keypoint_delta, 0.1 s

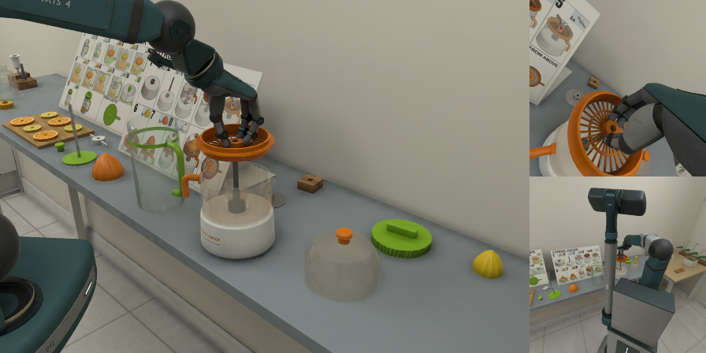R -56 336 841, 0 100 0, 83 0 56, 19, tips 15 30 124, 24 63 125, 6 64 125. Base. Camera 1398, 0 44 90, 100 1 0

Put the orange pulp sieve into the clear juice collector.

R500503499512499509488499492t502520493i498491497m499490496 B500500500
